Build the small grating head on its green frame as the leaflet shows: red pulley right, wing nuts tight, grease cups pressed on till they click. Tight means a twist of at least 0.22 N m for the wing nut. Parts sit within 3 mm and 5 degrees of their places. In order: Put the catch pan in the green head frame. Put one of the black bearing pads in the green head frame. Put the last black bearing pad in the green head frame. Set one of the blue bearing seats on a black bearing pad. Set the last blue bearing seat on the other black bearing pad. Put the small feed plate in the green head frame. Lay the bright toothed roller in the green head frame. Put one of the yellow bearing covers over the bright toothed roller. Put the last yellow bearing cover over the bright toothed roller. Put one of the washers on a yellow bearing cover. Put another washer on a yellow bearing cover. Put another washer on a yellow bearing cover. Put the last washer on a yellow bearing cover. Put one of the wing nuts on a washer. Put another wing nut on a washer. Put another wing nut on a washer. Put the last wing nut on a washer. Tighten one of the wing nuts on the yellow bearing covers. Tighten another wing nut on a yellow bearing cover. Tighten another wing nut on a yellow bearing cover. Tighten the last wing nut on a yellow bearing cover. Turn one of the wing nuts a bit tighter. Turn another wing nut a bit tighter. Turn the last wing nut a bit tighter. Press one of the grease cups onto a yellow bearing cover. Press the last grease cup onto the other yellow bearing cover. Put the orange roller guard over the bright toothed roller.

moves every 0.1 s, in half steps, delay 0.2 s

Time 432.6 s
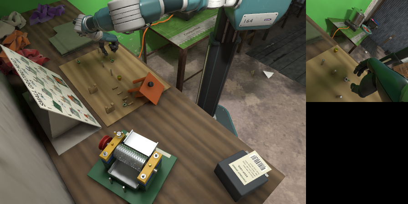C550 R441669476501600499566500575028t515525624i523568625m506568625r490540566l479539560e480581406

hold
hold
hold
hold
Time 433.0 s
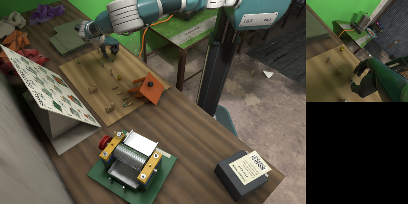C550 R441674477500600500560500580028t515525624i523568625m506568625r490540566l479539560e479583407

hold
R502500500
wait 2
R502512500498502500500
R502526500498504502500
R502530500
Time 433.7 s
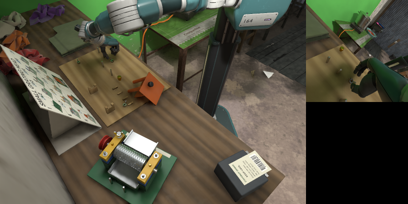C550 R441675477500600500560500580028t515525624i523568625m506568625r490540566l479539560e479583407

R504524502500502500500
R504520502
R502516500
hold
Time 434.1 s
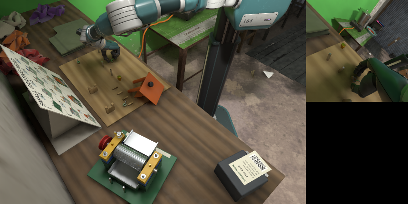C550 R441681477500600499562501578028t515525624i523568625m506568625r490540566l479539560e477585410

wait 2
Rt500502500i500499500m500498500
Rt500504500i500496500m500496500
Rm500496500
Rt500504500i500496500m500496500
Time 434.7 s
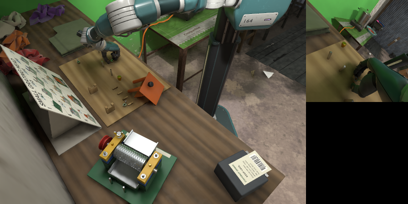C550 R441683477500600499562501578028t515525624i523568625m506568625r490540566l479539560e477586411

Rt500503500i500496500m500496500
Rt500503500i500496500m500496500
Rt500503500i500496500m500496500
Rt500503500i500496500m500496500
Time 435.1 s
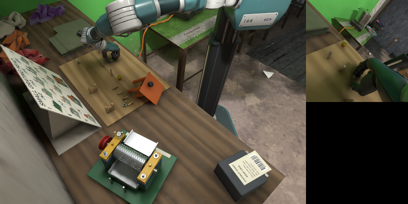C550 R441683477500600499562501578018t515530624i523563625m506563625r490540566l479539560e477586411

Rt500503500i500496500m500496500
Rt500501500i500496500m501500500
Rt500499500i500496500m500501500
Ri500496500
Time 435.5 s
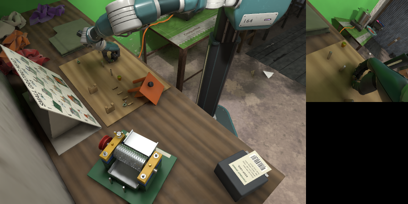C550 R441683477500600499562501578011t515533624i523558625m506559625r490540566l479539560e477586411

Rt499500500i500498500m500499500
Rt500505499i500499499m500497499r500500499l500500499
Rt500506499r500500497l500500498
Rm500497499l501500497
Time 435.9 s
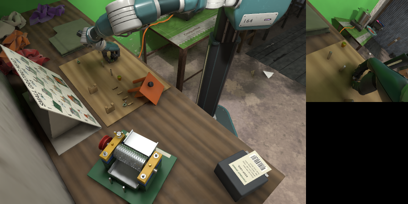C550 R441683477500600499562501578011t515532624i524554625m506560625r490540566l479539560e477586411

Ri500499500r500500497
Rr500500497l501501498
Ri499498500m500496499l500501498
R504496500t500506498i499497499r500501498
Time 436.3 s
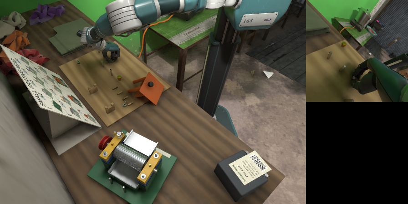C550 R441683477500600499562501578008t515534624i524555625m507559625r490540563l479539557e477586411

R504476500500498500500m499495498r500501498l500500498
R502450498500494500500t500507498r500501498l500501498
R505420480500482500500r500501498
R509400458500468500500t500507498m500495498r500501498l500501498
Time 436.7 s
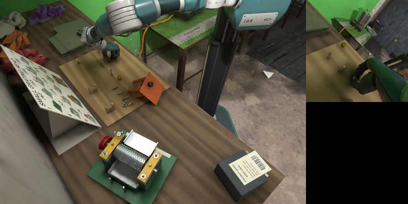C550 R441681477500600499562501579008t515534624i523554625m507559626r490541560l479540555e477585410

R512406426500456500500t500508498
R513424400500450498500t500509498i500497499m500494498r500501498
R513442382500446498500t500510498l500501499
R513456374502442498500m500494497r499501498
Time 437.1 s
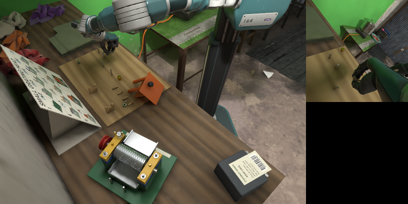C550 R442662468500600499543501590007t515534624i523554625m506558625r490542558l478541552e487574396

R515468372502440498500i499497499
R515474372500438498500t500509497l500500499e599472445
R515478374500436498500
R515480376500434498500
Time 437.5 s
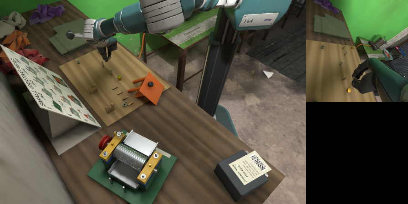C550 R445652441501600500502500600007t515534625i524553625m507558626r490543556l478542551e509564379

R515482376500434498500
R515486376500436500500
R515488376500436500500
R515488376500436500500
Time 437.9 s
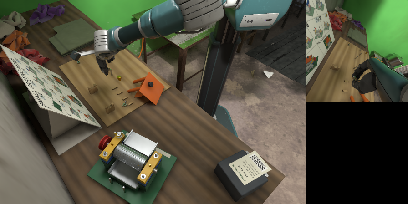C550 R448647413502600502455500589007t515534624i523553625m507558625r490543556l478542551e529557372

R515488374500436500500
R515490372500436500500
R515492370500436500500
R517492370500438500500e514492502
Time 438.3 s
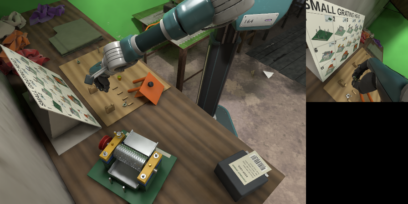C550 R451645386501600503419499558007t515534624i523553625m507558625r490543556l478542551e542552371

R517494370500442500500
R517498368500446500500
R517506370500450500500
R515516378500456500500
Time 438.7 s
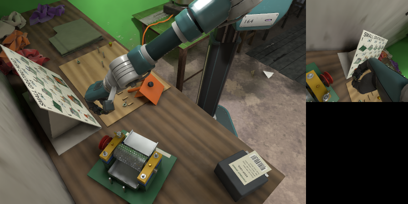C550 R454644357499600505401498516007t515534624i523553625m507558625r490543556l478542551e546549371

R512530412500468500500
R507542450498480500500
R504530482498490500500
R502510498
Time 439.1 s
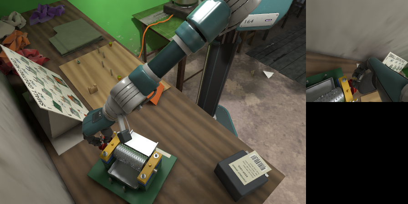C550 R457647331497600505401498483007t515534624i523553625m507558625r490543556l478542551e543554370

hold
hold
hold
hold
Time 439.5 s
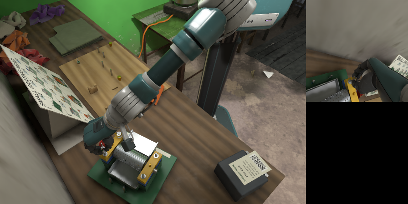C550 R457651328497600505402498479007t515534624i523553625m507558625r490543556l478542551e541556369

hold
R502496504
hold
hold
hold
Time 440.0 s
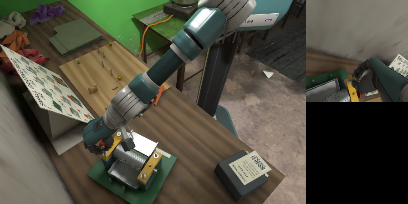C550 R457651328497600504402498479007t515534624i523553625m507558625r490543556l478542551e541556369

R502500504
R502504504
R502508502
R504508502
R504508502498500500500
R502506502
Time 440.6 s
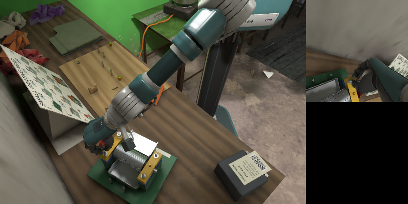C550 R457652329497600505402498479007t515534624i523553625m507558625r490543556l478542551e541557369

R502504502
R502504502
R502504502
R502506502
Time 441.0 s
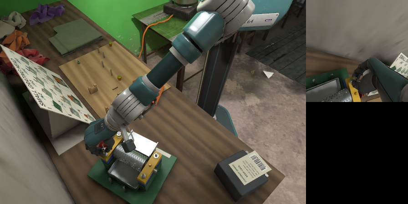C550 R457654329497600504402498479007t515534624i523553625m507558625r490543556l478542551e541558368

R502506502
R502506504
R502504504
R502504504
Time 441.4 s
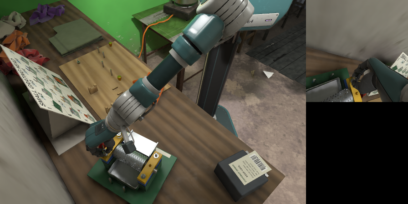C550 R458656328497600504402498479007t515534624i523553625m507558625r490543556l478542551e541559368

R502504502
R502504502
hold
R502500504
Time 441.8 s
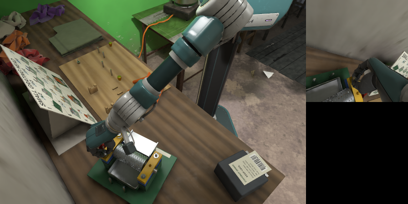C550 R458657328497600504402498479007t515534624i523553625m507558625r490543556l478542551e540560368

hold
hold
R502498502
hold
hold
Ri500498499m499493497
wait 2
R500498504500522502500
R500498504500548500500
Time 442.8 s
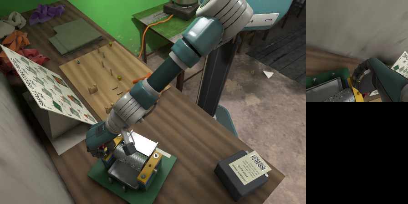C550 R458657328497600504402498479007t515535624i524553625m506558625r490543556l478542551e540560368

R498498502500568500500
R498500502500580500500
R498498504500582500500
R500498504500576500500
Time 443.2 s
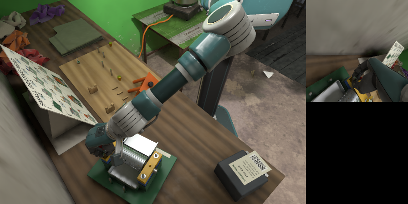C550 R457657328499600504401499517007t514534624i524553624m506558625r490543556l478542551e545570365

R500498506502560500500
R500498506502544500500
R502498506500524500500
hold
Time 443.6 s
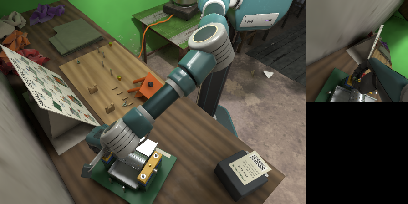C550 R457657329502600505422498563007t514534624i524553624m506559625r490543556l478542551e537583365

Rt502510497i499500500
R502498504
hold
Rt501507498i500499500m500495498
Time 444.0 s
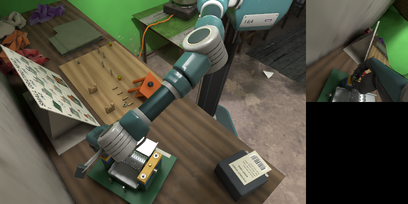C550 R457657329502600504426498568007t515534624i523553624m506558625r490543556l478542551e534585366

Rt500502499m500498499
Rt500499500i501500500m500501500
Rt500499500i500502500m500501500
Rt500498500i500503500m500502500
Rt500498500i500504500m500503500
Rt500495500i500508500m500506500r500499501l500499501
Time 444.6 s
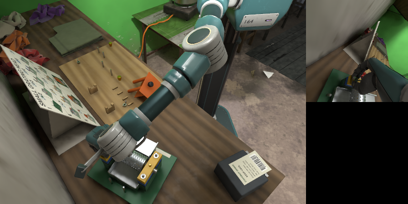C550 R457657329502600504426499568010t515532624i524554625m506560626r490543556l478542551e533585366

Ri500508501m500505500r500499502
Rt500498500i500507501m500503500r500498506l501498505
Rr500499504l501499503
Ri500502500r501498505l501499506
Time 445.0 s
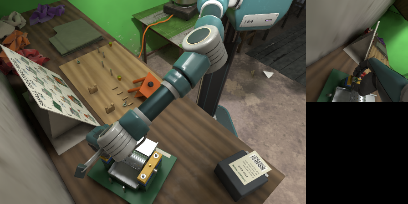C550 R457657329502600504426499568021t515528624i524562625m506565626r490542557l478541552e533585366

R502490502r501498503
R502480502r500499503l501499504
R504468504r500500502l500500502
R504460504l500500501
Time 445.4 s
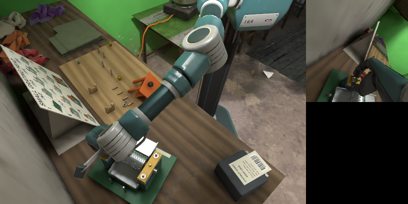C550 R457656329502600504426499568022t515528624i524565625m506565626r491539563l478540558e533584366

R504470504r500501502l500500501
R502488504
hold
hold
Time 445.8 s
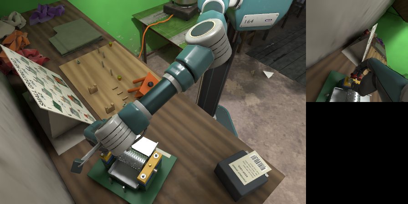C550 R457650329502600504426499568022t515528624i524565625m506565626r490540565l478539559e535580366

R493480530500496500500t500497500i500503500m500503500
R480462561498490500500
R466466595498482500500i500503500
R455484619500476500500
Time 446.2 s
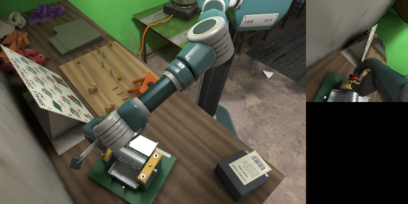C550 R455648333502600504425499566025t515527624i524566625m506567626r490540566l479539560e536578365

R449498631500474502500e490440514
R449504631498472502500e471438521
R451508631498468502500
R449508633500468502500
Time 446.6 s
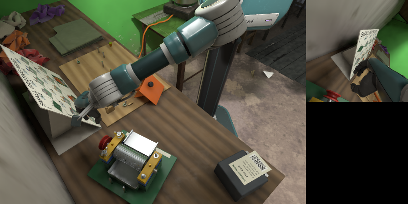C550 R445646357501600504415499552028t514525624i524568625m506568626r490540566l479539560e539564367

R449510631500466500500
R451512631498464500500
R451514631498464502500
R451514629498464502500
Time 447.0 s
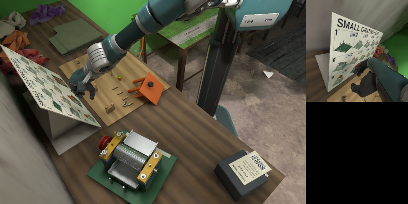C550 R434648385501600503404500529028t514525624i524568625m506568626r490540566l479539560e524549377

R451514629498464500500
R453516627498464500500e394486657
R457516615498468502500e420506640
R462514599498472502500e439514626
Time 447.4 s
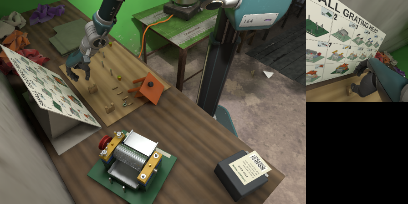C550 R422651413500600502400500502028t514525624i524568625m506568626r490540566l479539560e497536406

R466514589500476500500e453524599
R470512579500480500500e465532553
R472512569500482502500e473538521
R476510565500482502500e474540511
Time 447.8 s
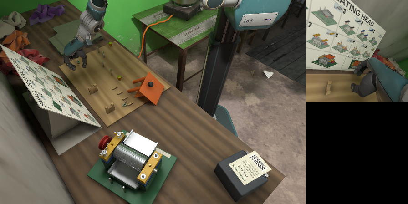C550 R413655434499600500402499482028t514525624i524568625m506568626r490540566l479539560e484538433

R470514575500480500500e468560501
R459520601500476500500e458596491
R453532617500474500500e450634499
R451544621500474500500e453658525
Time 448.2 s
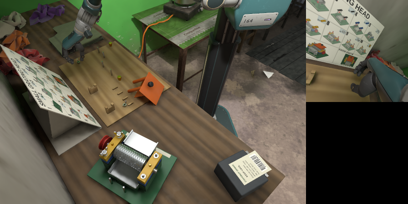C550 R407658449499600500405499468028t514525624i524568625m506568626r490540566l479539560e478546435

R463554601500478500500
R480564563500484502500
R493554526498492502500
R498526506
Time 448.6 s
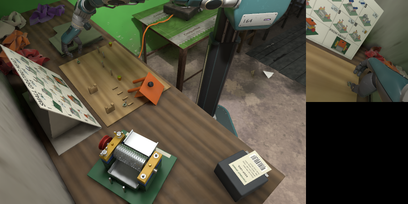C550 R397669473501600500412501452028t514525624i524568625m506568626r490540566l479539560e469575439

R500504498
hold
R502500498500500502500
hold
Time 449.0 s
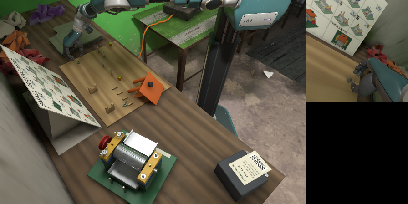C550 R397674475500600499414500450028t514525624i524568625m506568626r490540566l479539560e468584444

hold
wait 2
R504496496
hold
hold
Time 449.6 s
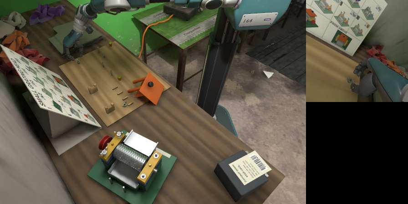C550 R396674475500600499414499450028t514525624i524568625m506568626r490540566l479539560e468584444

hold
R504512496502496500500
R506526496502492500500
R506530496500492498500
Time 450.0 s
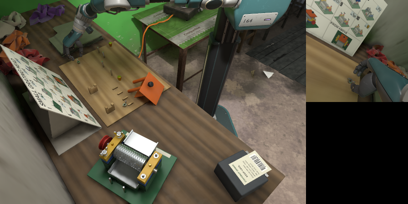C550 R397674474500600499414499450028t514525624i524568625m506568626r490540566l479539560e468583444

R504526496
R504520498500498500500
R502514498
R502508500
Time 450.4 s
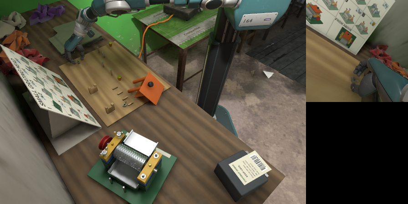C550 R397680474501600500416501446028t514525624i524568625m506568626r490540566l479539560e468588446

hold
hold
hold
hold
Rt501505500i500495500m500495500
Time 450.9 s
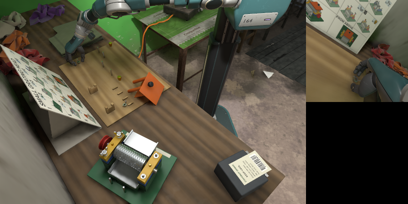C550 R397682474501600500416500445028t514525624i524568625m506568625r490540566l479539560e468589447

hold
Rt500505500i500495500m500495500
Rt500504500i500495500m500495500
Rt500504500i500495500m500495500
Rt500504500i500495500m500495500
